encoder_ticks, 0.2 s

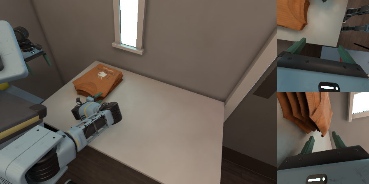R joints 100 15 -120 96 -6 -89 -148, 602 -79 70, 97 -11 -21, 21 -3 98, 60. L joints 120 51 -74 101 107 -99 -42, 482 236 311, -3 -24 -97, -99 12 0, 108. Torso joints 425. Base. Camera -14 -581 887, 68 23 -70, 37 -93 5
3187,2221,682,3138,1978,1032,361,60,3411,2633,1211,3203,3271,917,1567,108,425,0,0,2048

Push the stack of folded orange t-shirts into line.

3187,2219,682,3126,1971,1038,365,60,3411,2632,1211,3202,3271,917,1567,108,425,0,0,2048
